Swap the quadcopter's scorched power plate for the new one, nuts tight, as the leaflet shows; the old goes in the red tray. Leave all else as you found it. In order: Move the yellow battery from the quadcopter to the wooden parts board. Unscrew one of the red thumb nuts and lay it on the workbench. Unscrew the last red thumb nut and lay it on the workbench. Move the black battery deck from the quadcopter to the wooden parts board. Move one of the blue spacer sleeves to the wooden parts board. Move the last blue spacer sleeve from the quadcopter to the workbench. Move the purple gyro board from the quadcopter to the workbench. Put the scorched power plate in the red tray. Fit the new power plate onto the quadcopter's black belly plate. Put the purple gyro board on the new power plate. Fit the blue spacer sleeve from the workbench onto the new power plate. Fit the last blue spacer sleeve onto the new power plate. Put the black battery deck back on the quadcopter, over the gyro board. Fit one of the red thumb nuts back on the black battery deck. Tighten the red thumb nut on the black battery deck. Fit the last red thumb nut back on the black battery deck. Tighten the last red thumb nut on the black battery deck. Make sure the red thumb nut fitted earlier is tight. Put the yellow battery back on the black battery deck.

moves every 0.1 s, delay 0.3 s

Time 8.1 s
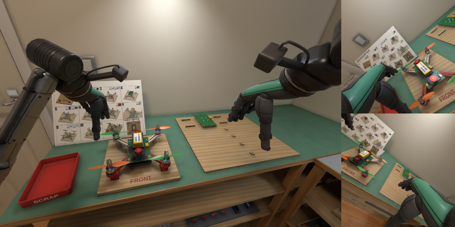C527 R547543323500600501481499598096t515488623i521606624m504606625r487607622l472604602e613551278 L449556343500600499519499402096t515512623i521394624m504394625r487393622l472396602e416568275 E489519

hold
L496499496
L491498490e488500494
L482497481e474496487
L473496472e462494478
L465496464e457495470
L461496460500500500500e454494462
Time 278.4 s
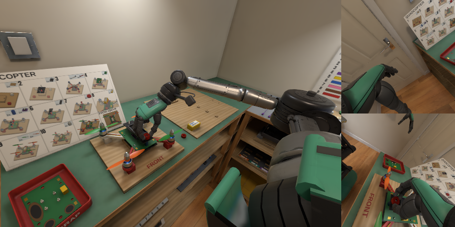C532 R487582349493600498407493464016t514531624i524563625m507562625r490541558l479540552e583535325 L384554243500600500571500429096t515512623i521394624m504394625r487393622l472396602e400547151 E454526

R500501499500547500500r500501499l500501499
R500501499501547499500
R499500499501548499500
R499500500501550500500
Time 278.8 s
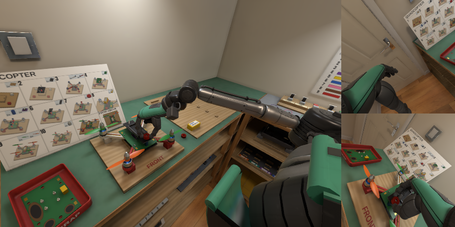C532 R487582349492600503406492534015t514531624i524562625m506561625r490542557l478541551e594543316 L384553243500600500571500429096t515512623i521394624m504394625r487393622l472396602e400547151 E454526

R499501500501552500500
R498501500501553499500e447470537
R498500500501554498500e437466534 Le500501500
R498500501501554498500
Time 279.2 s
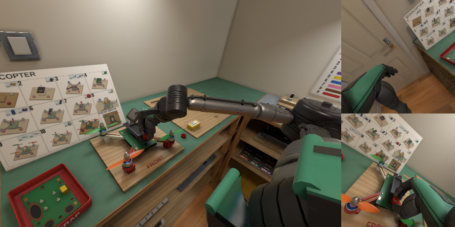C532 R487582349495600507451491587015t514531624i524562625m506561624r490542556l478542551e590539320 L384553243500600500571500429096t515512623i521394624m504394625r487393622l472396602e400547151 E454526

R499501501500554498500t506519493i498489496m500492497r499501500e435477519
R498501501500554498500e440479512
R498500501500551498500e445475504
R499500501500545498500e457476499
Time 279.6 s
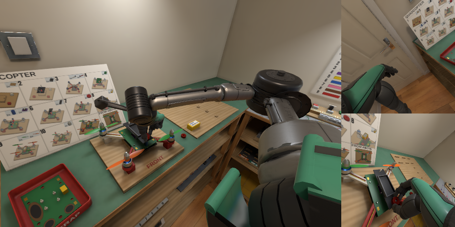C532 R487582349501600509526491596015t513531624i524562625m506561624r490542556l478542551e567527334 L384554243500600500571500429096t515512623i521394624m504394625r487393622l472396602e400547151 E454526

R499500501500535498500e469482497
R499500501500525498500e479488497
R499500501500515499500e486491497
hold
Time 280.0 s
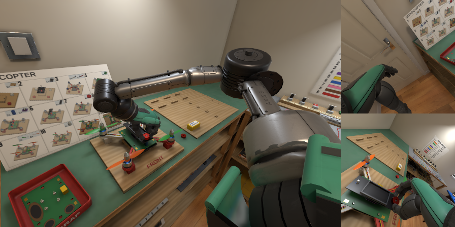C532 R487582349506600506582491557015t514531624i524562625m506561625r490543556l478542551e546518336 L384554243500600500571500429096t515512623i521394624m504394625r487393622l472396602e400547151 E454526

hold
hold
R500497501500493500500t504515496i498491498m499494498
R500494501500482500500t502505499i499497499m500498499
